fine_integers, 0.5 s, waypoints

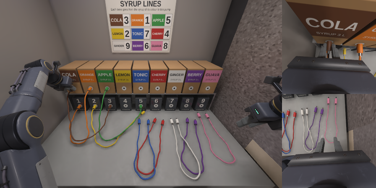R 341 -386 218, 42 0 -91, 0 -100 0, 30. L 649 434 197, 64 0 -77, 0 -100 0, 17. Base. Head 0 31. Camera 62 0 514, 86 0 -52, 0 -100 0
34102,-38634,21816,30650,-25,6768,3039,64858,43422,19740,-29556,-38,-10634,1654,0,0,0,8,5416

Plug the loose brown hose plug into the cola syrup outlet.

34075,-38635,21825,30653,-27,6774,3039,64866,43423,19751,-29554,-38,-10640,2954,-12,-2,3,-4,5437
